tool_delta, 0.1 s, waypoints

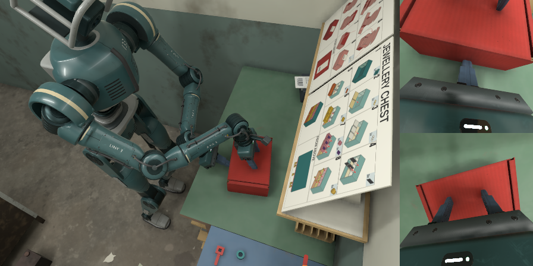R 113 951 558, 33 94 -8, -23 0 -97, 66. L 5 1019 578, 72 68 -14, -20 2 -98, 0. Base. Camera 1041, -9 81 59, 99 11 0

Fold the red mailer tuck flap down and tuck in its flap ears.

R492502506499497500501 L498477469501501499522 B500500500
